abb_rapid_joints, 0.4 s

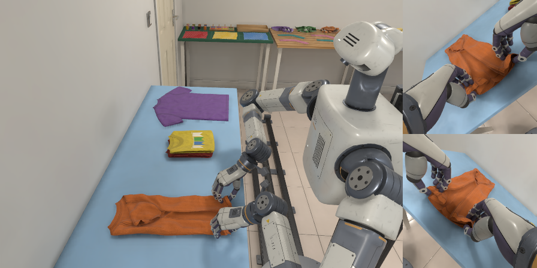R joints 53 47 -95 137 8 -72 85, 378 -69 16, 7 15 -99, 95 29 11, 17, tips 16 35 122, 20 66 124, 4 69 124, -13 67 122, -28 69 109. L joints 32 43 -74 137 3 -82 75, 377 68 16, 8 -14 -99, -98 17 -10, 20, tips 16 -33 122, 21 -67 124, 4 -70 125, -13 -68 122, -28 -71 109. Torso joints 653. Base. Camera 424 711 816, 5 -83 -55, -100 -7 1
T_ROB_R: MoveAbsJ [52.8,47.4,-94.8,136.8,7.6,-71.9,84.8], vmax, fine, tool0;
T_ROB_R: g_MoveTo 17.4;
T_ROB_R: Set_thumb [16.0,34.7,121.7];
T_ROB_R: Set_index [20.5,65.7,124.2];
T_ROB_R: Set_middle [4.0,68.6,124.3];
T_ROB_R: Set_ring [-12.6,66.7,121.6];
T_ROB_R: Set_little [-27.7,69.4,109.4];
T_ROB_L: MoveAbsJ [32.1,42.5,-74.4,137.1,3.3,-81.7,75.3], vmax, fine, tool0;
T_ROB_L: g_MoveTo 20.2;
T_ROB_L: Set_thumb [16.2,-33.4,122.2];
T_ROB_L: Set_index [21.2,-66.9,124.4];
T_ROB_L: Set_middle [4.1,-70.3,124.6];
T_ROB_L: Set_ring [-12.6,-68.4,121.7];
T_ROB_L: Set_little [-27.8,-70.7,109.4];
Set_torso [653.3];
Set_base [0.0,0.0,0.0];

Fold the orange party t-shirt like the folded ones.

T_ROB_R: MoveAbsJ [53.2,47.3,-95.8,136.5,5.4,-71.6,85.6], vmax, fine, tool0;
T_ROB_R: g_MoveTo 6.6;
T_ROB_R: Set_thumb [16.1,40.1,121.1];
T_ROB_R: Set_index [20.7,60.2,123.7];
T_ROB_R: Set_middle [4.0,63.4,124.2];
T_ROB_R: Set_ring [-12.6,61.9,121.6];
T_ROB_R: Set_little [-27.7,64.9,109.4];
T_ROB_L: MoveAbsJ [31.6,42.6,-74.6,136.8,1.0,-80.7,75.7], vmax, fine, tool0;
T_ROB_L: g_MoveTo 8.1;
T_ROB_L: Set_thumb [16.3,-39.9,120.7];
T_ROB_L: Set_index [20.2,-61.0,123.2];
T_ROB_L: Set_middle [4.2,-64.1,124.4];
T_ROB_L: Set_ring [-12.6,-63.5,121.7];
T_ROB_L: Set_little [-27.8,-65.4,109.4];
Set_base [0.0,-0.3,0.0];
